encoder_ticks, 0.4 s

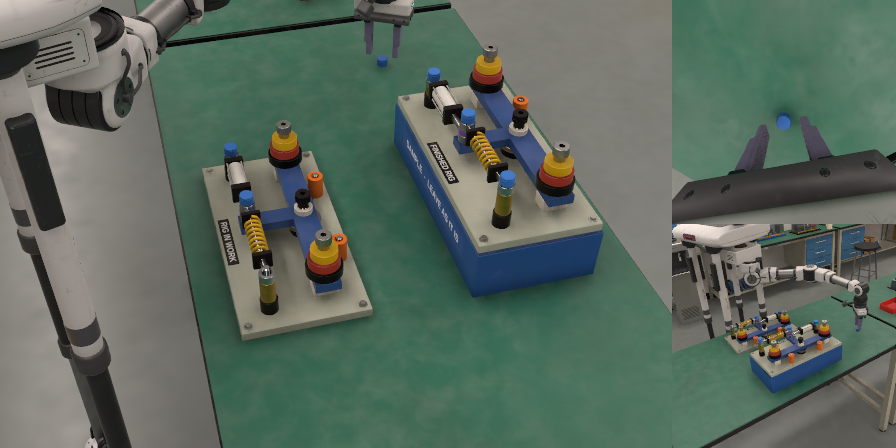R joints -45 91 93 54 88 88 125, 880 205 837, 0 0 -100, -71 70 0, 44. Torso joints 589. Base. Camera 4 -1168 1837, 36 65 -67, 87 -49 -1
1539,3080,3108,2664,3045,3050,3475,44,589,0,0,2048

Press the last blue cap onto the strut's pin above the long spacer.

1541,3063,3117,2662,3053,3033,3475,22,589,0,0,2048
